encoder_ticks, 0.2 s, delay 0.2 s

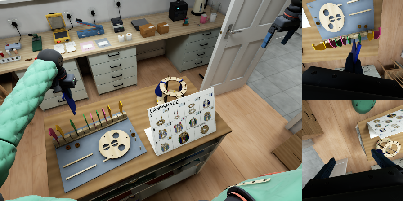R joints 144 63 -121 112 -63 98 -136, 630 -390 537, 0 0 -100, 0 100 0, 110. L joints 113 72 -107 95 97 -92 8, 753 592 340, 3 -1 -100, 24 97 0, 3. Torso joints 752. Base. Camera 107 410 970, 61 -22 -76, -31 -95 3
3683,2770,669,3326,1330,3168,506,110,3329,2865,826,3126,3150,1007,2139,3,752,0,0,2048

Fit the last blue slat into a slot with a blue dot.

3683,2771,669,3326,1330,3168,506,110,3316,2820,840,3205,3178,1040,1891,0,751,0,0,2048
